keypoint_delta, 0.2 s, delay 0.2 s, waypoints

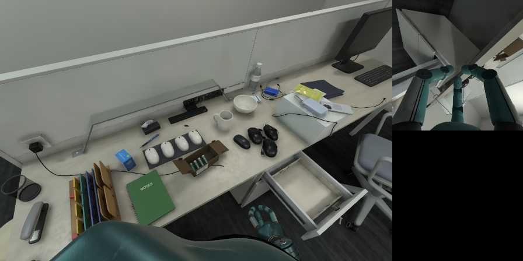R 269 788 213, -7 50 86, -22 -85 47, 19, tips 0 -18 153, 15 9 153, -15 9 152. Base. Head 41 49. Camera 1511, 0 76 65, 100 0 0

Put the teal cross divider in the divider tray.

R494476511487507494476501496t500500500i500500500m499500500 B500500500
